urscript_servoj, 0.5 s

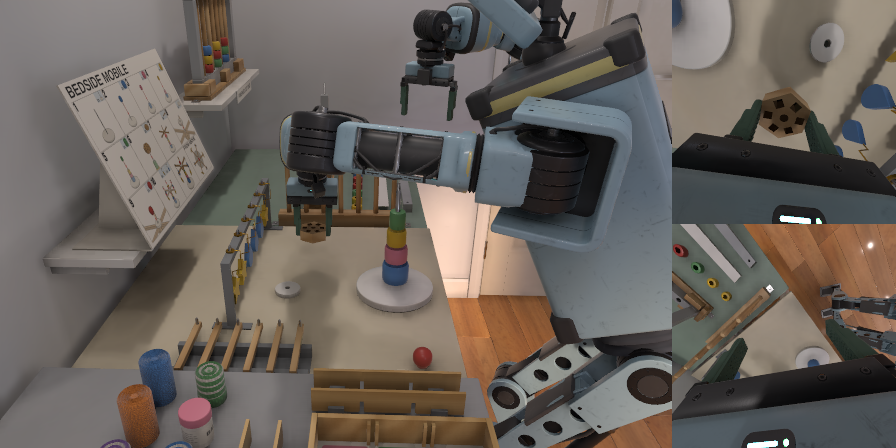R joints 148 64 -101 121 -70 97 -31, 404 -298 322, 0 0 -100, -100 3 0, 110. L joints 120 11 -109 77 -83 73 -1, 553 39 109, 1 1 -100, 91 41 1, 57. Torso joints 405. Base. Camera 6 1000 653, 41 -80 -43, -89 -45 -1
servoj([2.5771, 1.1132, -1.7665, 2.1128, -1.2223, 1.6955, -0.5415]) # right
rq_move(0) # right
servoj([2.0942, 0.1972, -1.9096, 1.3428, -1.4479, 1.2671, -0.0248]) # left
rq_move(122) # left
set_torso([0.405])
set_base([0.000, 0.000, 0.0000])

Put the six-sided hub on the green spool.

servoj([2.5740, 1.1135, -1.7686, 2.1139, -1.2250, 1.6933, -0.5415]) # right
servoj([2.2640, 0.3783, -1.8475, 1.7749, -1.4017, 1.3536, -0.0138]) # left
rq_move(145) # left
set_torso([0.406])
set_base([0.000, 0.000, 0.0001])
